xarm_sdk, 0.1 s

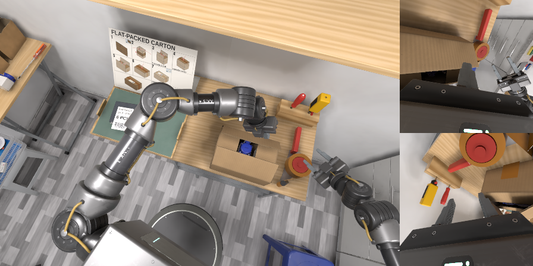R 662 -272 184, 52 57 -63, -85 29 -44, 55. L 633 -69 224, 11 -48 -87, 20 -85 50, 0. Base. Camera 256 17 1046, 29 17 -94, 51 -86 1
right.set_servo_cartesian([661.6, -271.6, 184.2, -145.4, 39.8, -85.0])
right.set_gripper_position(422)
left.set_servo_cartesian([632.5, -68.6, 223.6, 150.3, 0.1, 13.1])
left.set_gripper_position(0)
base.move(0.0, 0.0, 0.0)

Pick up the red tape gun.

right.set_servo_cartesian([674.2, -272.1, 177.4, -150.1, 41.7, -96.5])
left.set_servo_cartesian([632.5, -68.5, 223.7, 150.2, 0.1, 13.1])
left.set_gripper_position(3)
base.move(0.1, 0.0, 0.0)
